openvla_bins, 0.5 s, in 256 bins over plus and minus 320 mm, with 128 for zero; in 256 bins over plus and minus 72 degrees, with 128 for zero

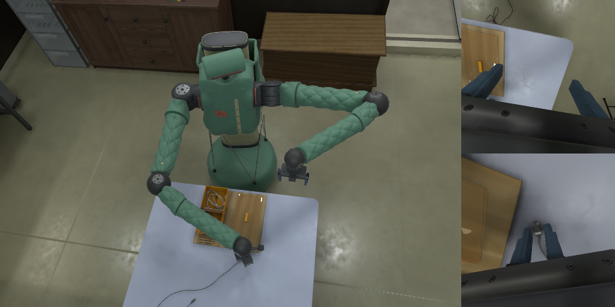R 76 528 1865, 11 51 85, 38 77 -51, 21. L 296 129 1771, 11 51 86, 97 14 -21, 110. Base. Camera 1889, -11 -51 -85

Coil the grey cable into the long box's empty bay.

128 128 129 128 128 128 0 128 128 128 128 128 128 255 128 128 128
